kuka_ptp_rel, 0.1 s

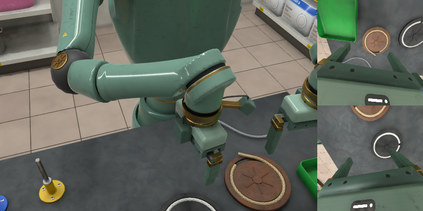R joints 78 13 -61 82 120 -141 11, 535 -66 147, -1 0 -100, 98 22 -1, 110. L joints 96 28 -84 82 125 -115 93, 558 143 171, 0 0 -100, 0 -100 0, 110. Torso joints 292. Camera 891 -206 650, -71 13 -69, 18 98 0

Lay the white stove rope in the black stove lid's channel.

END
